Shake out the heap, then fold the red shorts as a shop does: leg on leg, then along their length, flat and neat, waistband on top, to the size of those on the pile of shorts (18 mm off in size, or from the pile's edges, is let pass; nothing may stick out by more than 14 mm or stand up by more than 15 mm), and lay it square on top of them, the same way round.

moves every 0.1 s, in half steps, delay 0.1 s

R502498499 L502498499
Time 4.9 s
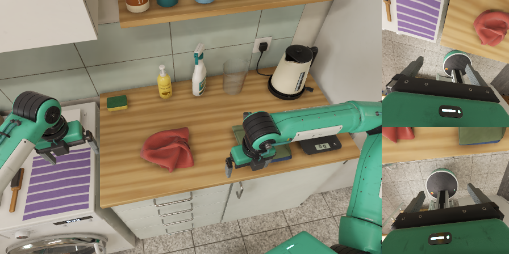C556 R540688336500600499596500528110e631644352 L414668339500600500596500528110e385627251

L503500500500502500500
L503502503500504500500
L502508506498510501500
L503514513498518501500
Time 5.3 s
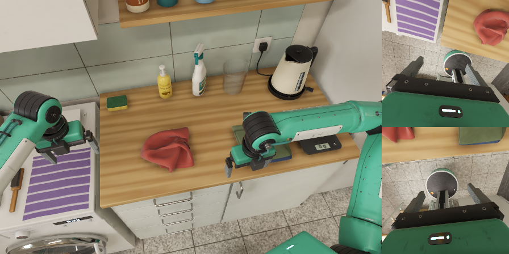C556 R540688336500600499596500528110e630644352 L414669339500600500597500526110e385627252

L503522521498526501500
L502528527498530501500
L501532528497534503500
L502534530497536503500e509506537
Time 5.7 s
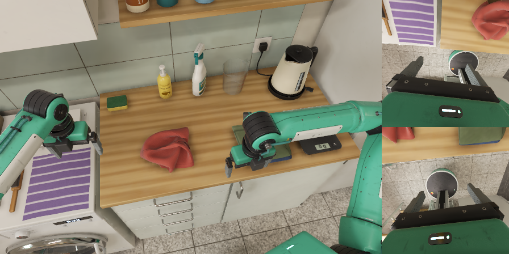C556 R540688336500600499596500528110e630644352 L414674344499600498600501507110e386628257

L503534531498538501500e512504538
L503532531498538501500
L502532530497538503500
L501534531497536503500
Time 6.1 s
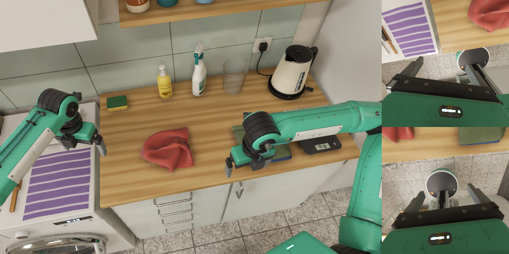C556 R540688336500600499596500528110e630644352 L414682351497600496598503479110e387630264

L502534533498536501500
L502534533498538501500
L502532530498538501500
L502534530497536503500e514512538
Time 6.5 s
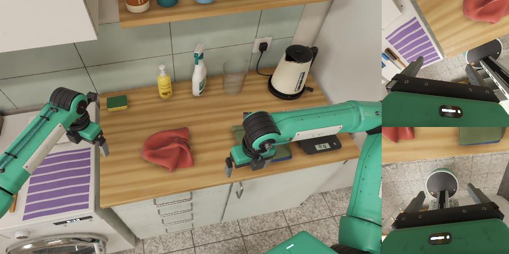C556 R540688336500600499596500528110e630644352 L414688358495600495590503457110e389633271

L501534531497536503500e516510537
L502534533497536503500
L502534533498538501500
L502532533498538501500
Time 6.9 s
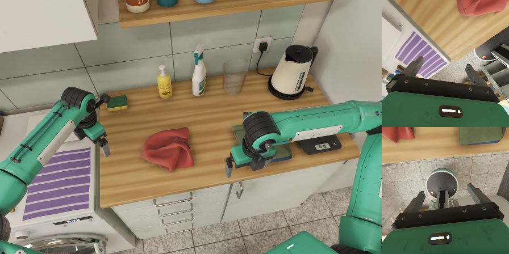C556 R540688336500600499596500528110e630644352 L414697366492599494573502432110e392636278

L501532531498536501500
L501534531497536503500
L503534531498536504500e520514535
L503532531498536501500
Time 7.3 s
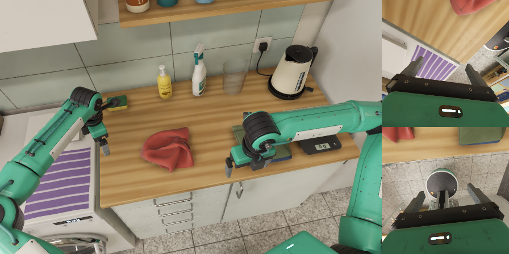C556 R540688336500600499596500528110e630644352 L414704373489599494552501414110e395640285

L501528528498532501500
L500524521498526501500
L502516514500520503500
L502508509501512502500
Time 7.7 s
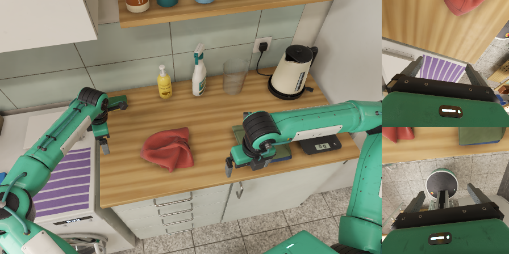C556 R540688336500600499596500528110e630644352 L414710378487599495532500405110e398643291

L501502504500506500500
hold
hold
hold
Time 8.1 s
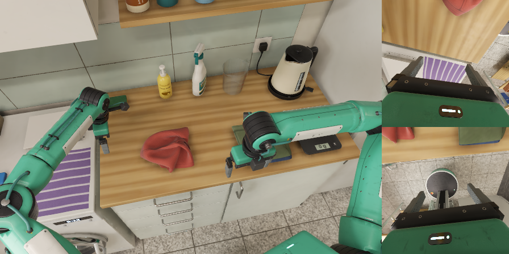C556 R540688336500600499596500528110e630644352 L414711380487599496528500404110e398644292

hold
hold
L502496496
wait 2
L503498497500500500460
L507502499502498499460
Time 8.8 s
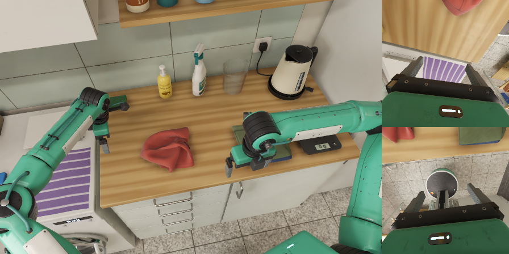C556 R540688336500600499596500528110e630644352 L415711379487599496528500404110e398644292

L514506504502492499460
L528512510503486497500
L541520520503480497500
L554526525503472495500e530512538
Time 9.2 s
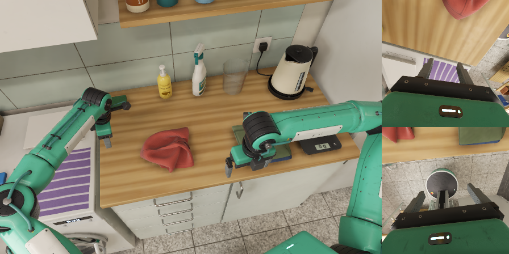C556 R540688336500600499596500528110e630644352 L417713381488599496533500406060e399645293

L560530530505468493500e534512539
L563532530505466493500
L562532528505466493500
L562530531505466493500
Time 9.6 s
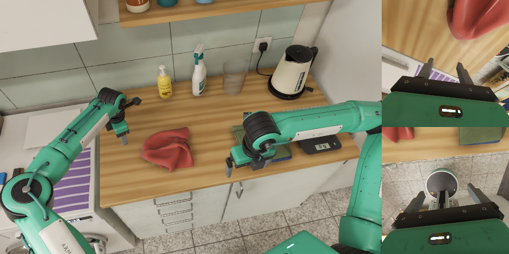C556 R540688336500600499596500528110e630644352 L429719387493600497553501415060e405648301

L560532530505466493500
L555528526505470493500e536518535
L545522522503476495500
L534514515503482497500
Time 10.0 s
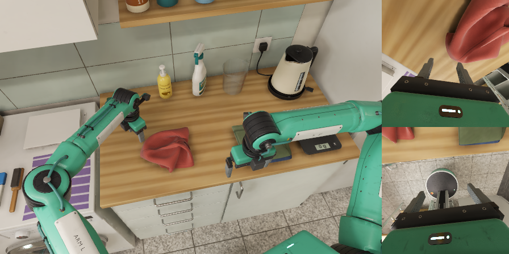C556 R540688336500600499596500528110e630644352 L442726393498600498572500430060e412652308

L521510509503488497500
hold
L502498499
hold
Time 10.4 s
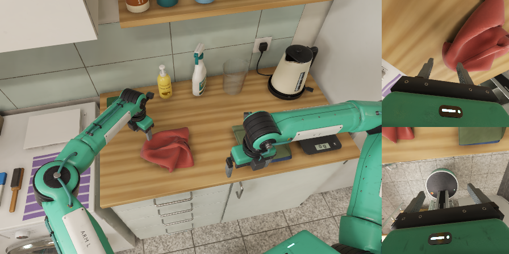C556 R540688336500600499596500528110e630644352 L447729396500600500578500437060e415654310

hold
L498528501500500500490
L495556504
L494572505
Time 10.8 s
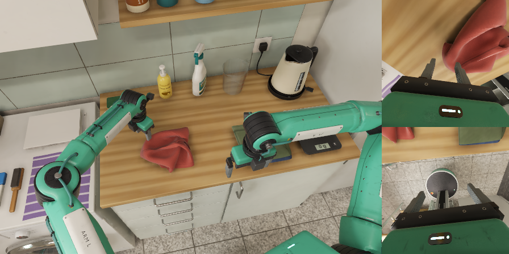C556 R540688336500600499596500528110e630644352 L446733396500600500578500437050e415655311

L494564508e515536514
L497542503
R502498496
hold
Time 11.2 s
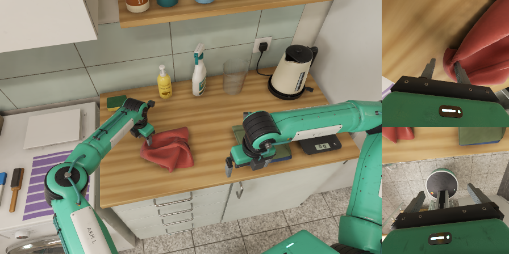C556 R540688336500600499596500528110e630644352 L445744398500600500578500437050e417662313

hold
hold
hold
L499504498
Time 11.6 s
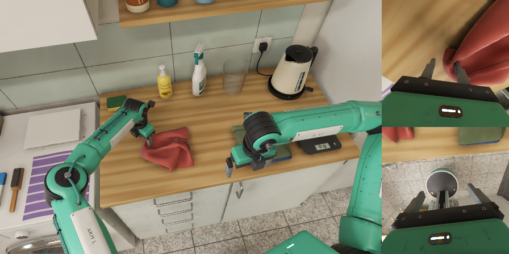C556 R540688336500600499596500528110e631644352 L446744398500600500578500437050e417662313

L500508497
L500510497
L502508499
L500508500
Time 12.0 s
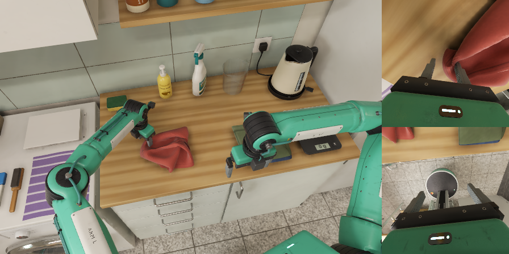C556 R540688336500600499596500528110e631644352 L445746398500600500578500437050e417663313

L500508497
L500510497
L500510497
L499510498
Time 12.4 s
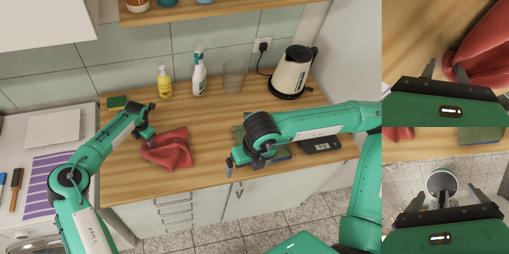C556 R540688336500600499596500528110e631644352 L446748398500600500578500437050e417664313

L500510497
L500498497
hold
hold
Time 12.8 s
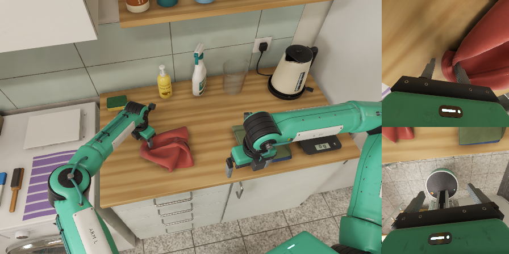C556 R540688336500600499596500528110e631644352 L446748398500600500578500437050e417665313

hold
hold
hold
L499500498500500500460
L499500498500500500460
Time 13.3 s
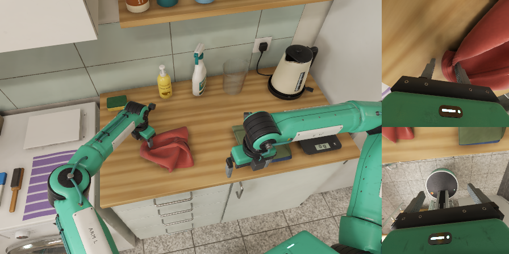C556 R540688336500600499596500528110e631644352 L446748398500600500578500437050e417665313

L500500497500500500460
hold
hold
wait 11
R501498502 L500490497501498502500
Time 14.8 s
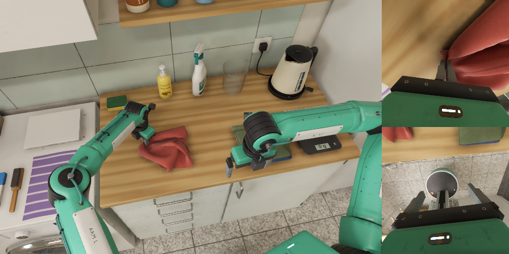C556 R540688336500600499596500528110e631644352 L446748398500600500578500437004e417665313

R504498505 L500480497501494502500
R509498513 L502460496500488500500
R513498521 L505442493500484500500
R518498527 L508422493500478500500e502456493
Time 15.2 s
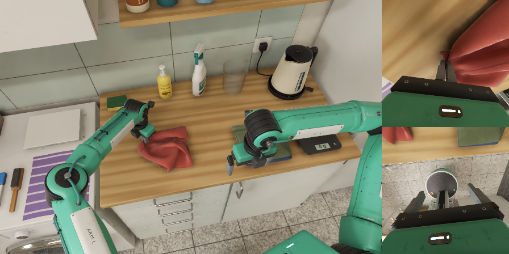C556 R542688338500600499596500528110e632645352 L446743398500600500581500442004e417663313

R519500531 L509412492500472500500
R520500533 L509408492500470500500
R520498533502502499500 L509416489500470500500
R521498530 L506424489499468498500e505462493
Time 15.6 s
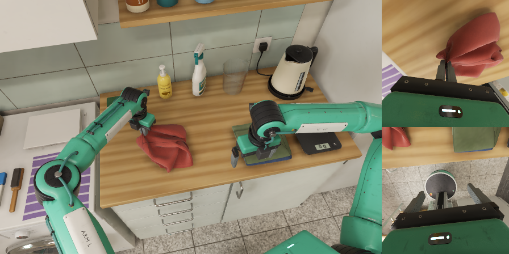C556 R545688344500600499596500528110e636647350 L448727397500600501590501457004e416653310

R517498525 L506432489499468496500e505466493
R517498522 L509438489500468494500e503472495
R517500522 L509444489502470496500e501476492
R517500520 L509446489502470496500e501476492
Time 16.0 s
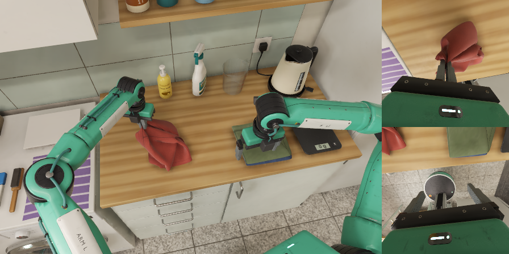C556 R550688351500600500596500527110e640649349 L450712395502600501598498481004e416645308

R517500520 L509450489500468494500e501478492
R516498518 L509450489500468494500
R516500518 L508452488500470494500
R516500515 L508456488502470496500
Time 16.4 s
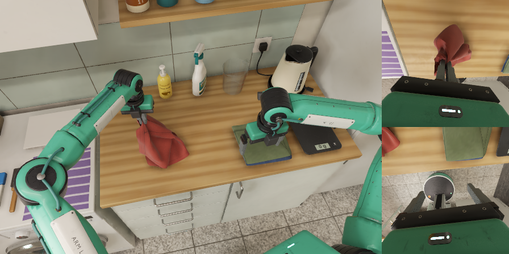C556 R553688356500600500596500527110e643650347 L452701393505600502600495504004e415639305

R516500515 L508458488502468496500
R513500515 L508458488500468494500
R513500515 L508458488500468494500
R513500515 L508460488500470494500e504478489
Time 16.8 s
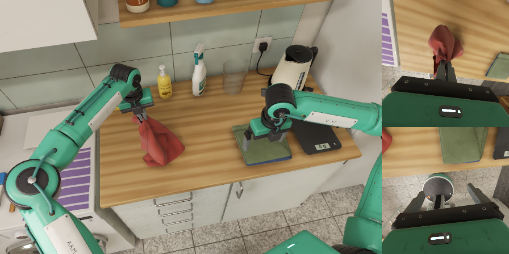C556 R556689359500600500596500527110e646652346 L453693391508600505596491527004e414634302

R515498514 L508460488500470494500
R513498512 L506460489502470496500
R512500514 L506462489502468496500
R510500515e507500496 L505460488503468495500
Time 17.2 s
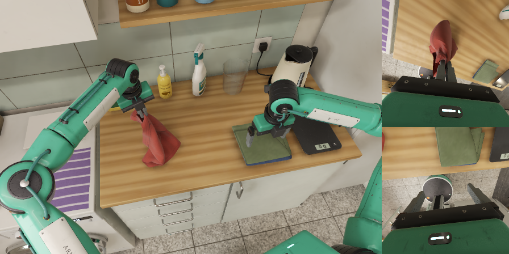C556 R559689363500600500596500527110e648653345 L455685389510599508587488547004e414629299

R512500514 L504464489502470493500
R507498508 L501474492502482496500
hold
hold
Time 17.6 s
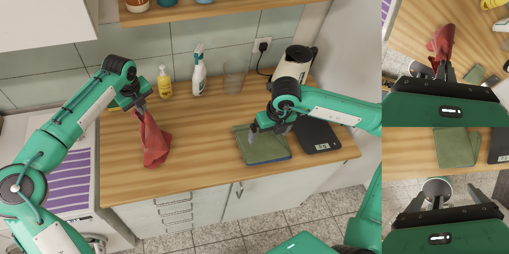C556 R561689365500600500596500527110e649653344 L456679388511599511578484561004e413626296

hold
hold
hold
R499496493
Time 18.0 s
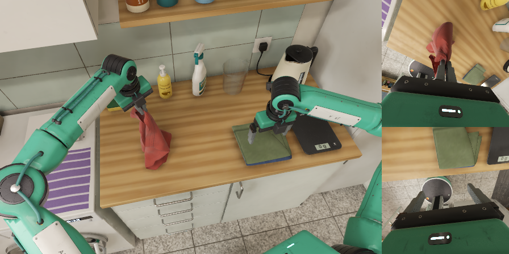C556 R561689366500600500596500527110e649653344 L456679388511599511578484561004e413626296

L500498497
hold
hold
hold
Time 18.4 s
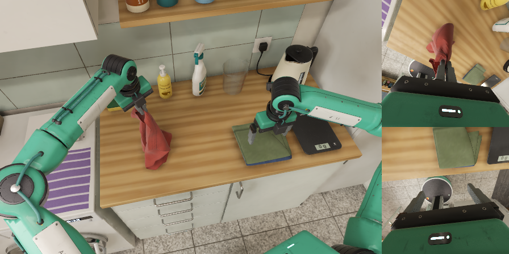C556 R561689365500600500596500527110e649653344 L456679388511599511578484561004e413626296

R504498505 L502480493500486497500
R509498511 L502464490502474496500e506480492
R511498512 L504454489505468496500e507472486
R509498513 L504454489506470498500e505474485
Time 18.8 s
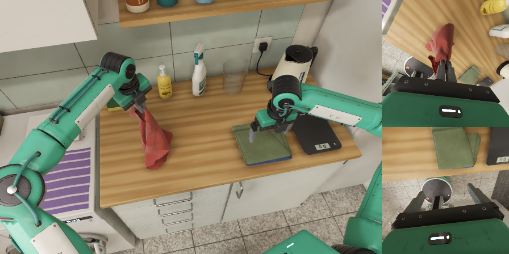C556 R562689367500600500596500527110e649653344 L456675387512598513570483569004e413624294

R507498515 L502454490507470496500e504476483
R507498515 L501456492507470496500
R507498515 L501456492509468498500
R507498515 L501454492509470498500
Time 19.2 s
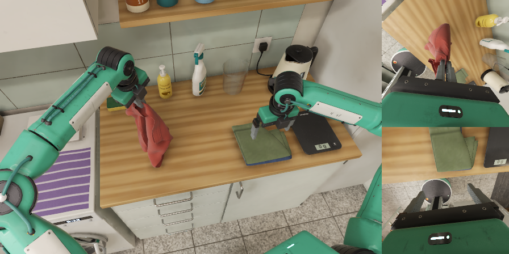C556 R564689371500600500596500527110e650654344 L457666386510597520552477582004e413618290

R509498513 L501456492509470498500
R507498515 L501456492509470498500
R507498515 L501456492509470498500
R506498513 L501454492509470498500e514470483
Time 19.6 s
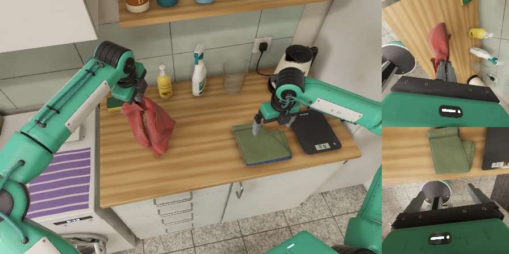C556 R566689374500600500596500527110e651655343 L457658385507596527535472589004e414612285

R506498513 L499456490509468498500e517468483
R506498513 L499456490509468498500e515472484
R505498512 L501456492509470498500e517476486
R503496513 L499456493509470498500e518476487
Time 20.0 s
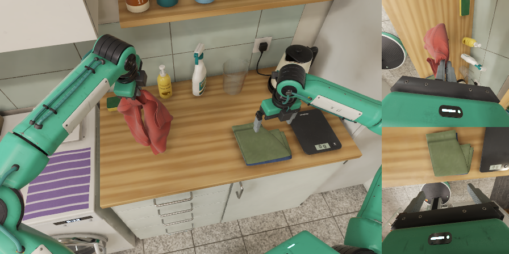C556 R567689377500600500596500527110e651655343 L457648383501594535511465593004e416606281

R503498513 L499456493509470498500e519476489
R503498513 L499458490509472498500e519478489
R502498509 L499464490509476498500e518482490
R502496506 L499472493506480498500e516486494
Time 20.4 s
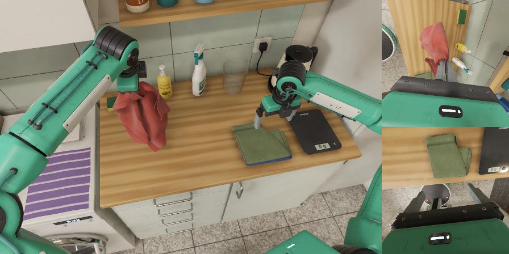C556 R568689381500600500596500527110e650655344 L457640382494592540491460591004e420600277

R501496504 L499480496504486499500
R500498503 L499486496503492500500
hold
hold
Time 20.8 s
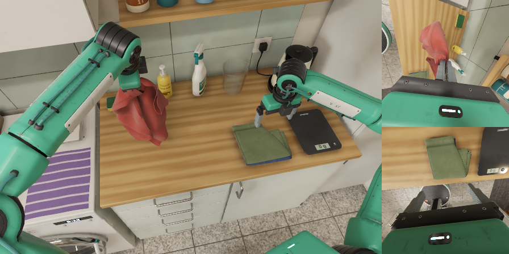C556 R569689382500600500596500527110e650655344 L457636382491590542483457589004e422598275

hold
hold
hold
hold
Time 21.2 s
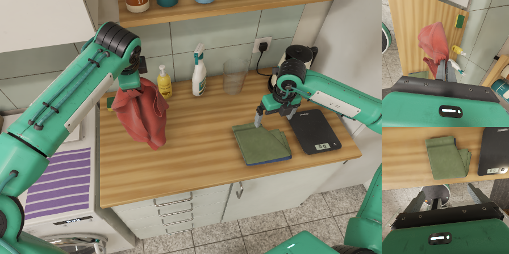C556 R568689382500600500596500527110e650655344 L457636382491590542483457589004e422598275

hold
L497498497
hold
hold
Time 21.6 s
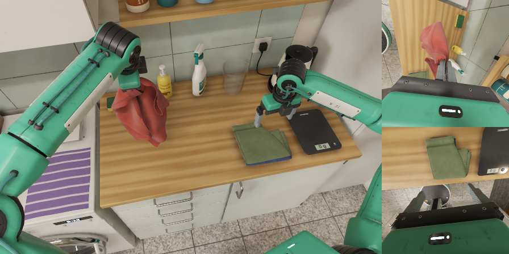C556 R569689382500600500596500527110e650655344 L457636382491590542483457589004e422598275

hold
hold
hold
hold
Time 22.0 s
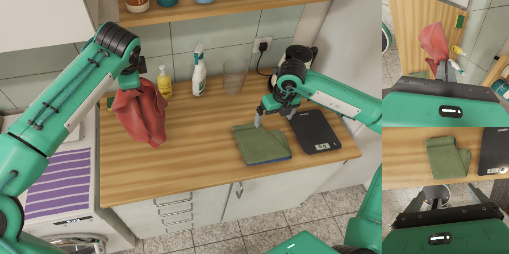C556 R569689382500600500596500527110e650655344 L457636382491590542483457589004e422598275

hold
hold
hold
hold
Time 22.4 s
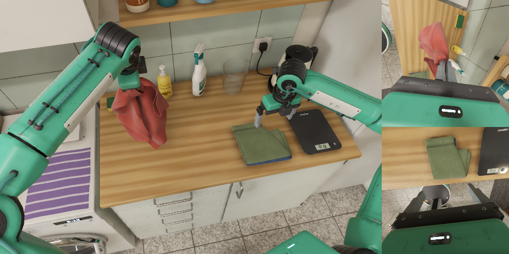C556 R569689382500600500596500527110e650655344 L457636382491590542483457589004e422598275

hold
hold
hold
hold
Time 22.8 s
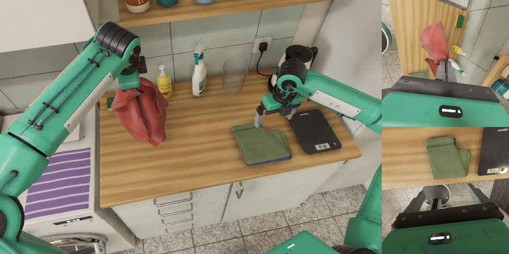C556 R569689382500600500596500527110e650655344 L457636382491590542483457589004e422598275

hold
hold
hold
hold
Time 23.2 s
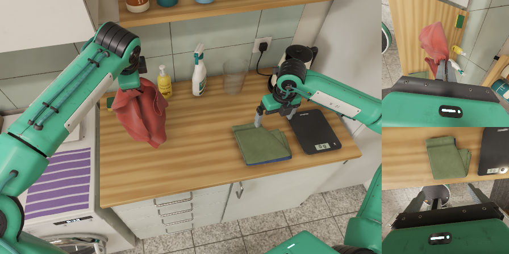C556 R569689382500600500596500527110e650655344 L457636382491590542483457589004e422598275

hold
hold
hold
hold
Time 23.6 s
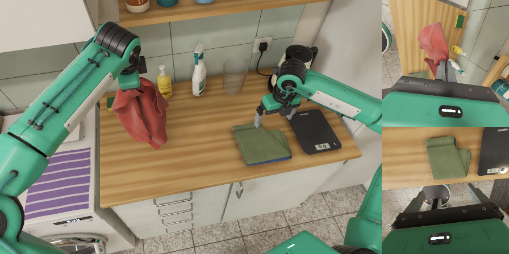C556 R569689382500600500596500527110e650655344 L457636382491590542483457589004e422598275

hold
hold
hold
hold
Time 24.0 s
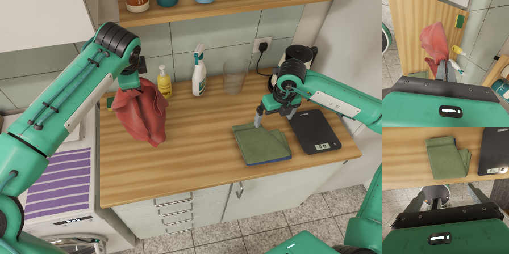C556 R569689382500600500596500527110e650655344 L457636382491590542483457589004e422598275

hold
hold
hold
hold
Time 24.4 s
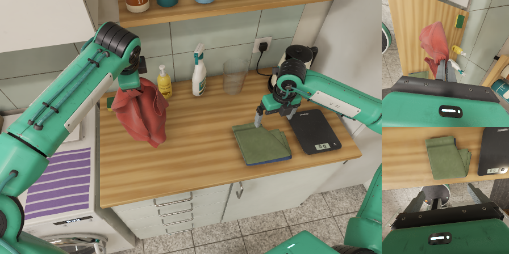C556 R569689382500600500596500527110e650655344 L457636382491590542483457589004e422598275

hold
hold
hold
R499498496501500502460
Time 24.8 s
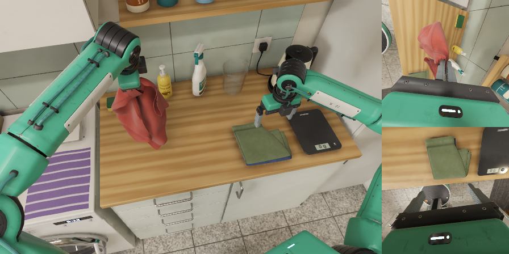C556 R569689382500600500596500527110e650655344 L457636382491590542483457589004e422598275

R496498495504500502500 L499498496499498498500
R489496494507498502500 L500498497499496498500
R481494490512498505500 L503498497499494498500
R471494485519498507500 L506498498499492498500
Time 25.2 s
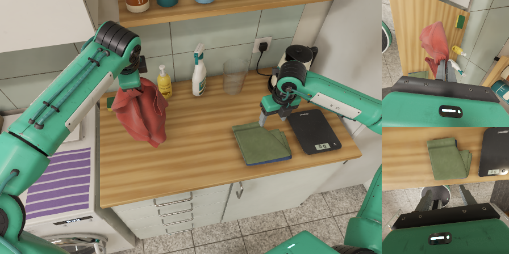C556 R567688381499600504596500528070e650655344 L457636382491591541482458589004e422598275

R463492482526498509500 L507498496497490500500
R453490480533496511500 L509496498497490500500
R446488481536496511500e494488502 L510498499497488500500
R443486480537496513500 L510498499496486498500
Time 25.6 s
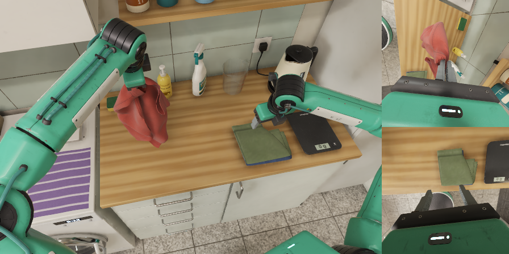C556 R559687378492597524595500530070e651655343 L459636382489592538475460588004e425597277

R440486480536496514500 L510498499496486498500
R439486482536496514500 L510498499496488498500
R437484483536496514500 L510498499497488500500
R436482484537496513500 L511498498499486498500
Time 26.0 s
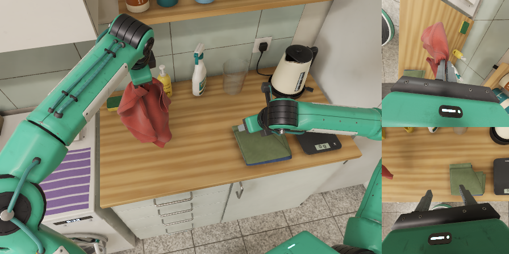C556 R546684375483586548594501533070e648652345 L461636383486593534466463587004e429596279

R436482484537496513500 L511498498497486497500
R435482483537496513500 L511498498496488498500
R432482485536496514500 L511498501496488498500
R430480487534494515500 L513498499496486498500
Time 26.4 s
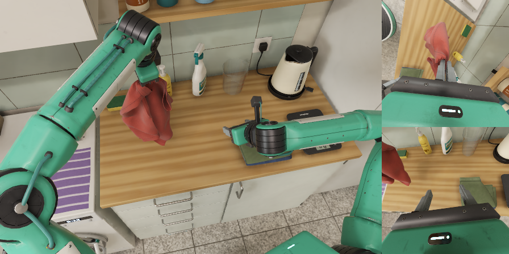C556 R533681372474568568593500536070e639651350 L464636383484594530458466584004e433596282

R429480488536494517500 L513500499497484497500
R429478488536496517500 L511500498497484497500e526500515
R426478488537496515500 L511498498497486497500e526500517
R424476489537494515500 L513496499496486498500e524502519
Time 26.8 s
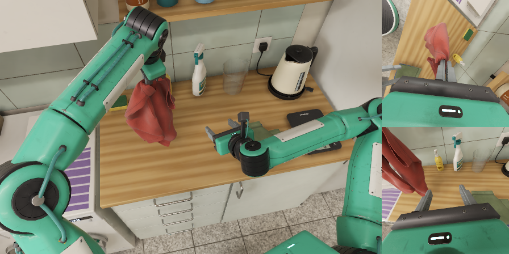C556 R520678371466549580592501539070e626650356 L466637384483595527449469580004e438595284

R426476491534494515500 L513498499496486498500e523504520
R428478491533496514500 L513500499496486495500
R437480491530496513500e433496511 L511498498497488497500
R448482492525496510500e444484503 L509498498499490498500
